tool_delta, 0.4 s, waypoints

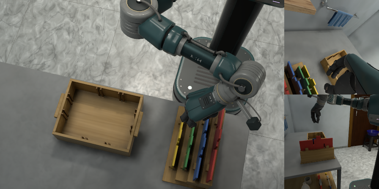R 156 1014 279, 3 100 1, -96 3 -29, 19, tips 15 30 125, 24 62 126, 6 64 126, -10 40 66, -21 39 60. Base. Camera 1319, 0 94 33, 100 0 0

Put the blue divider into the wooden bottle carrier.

R533485528501502545497t500502500i500500499m500498500r500500500l500500500 B500500500
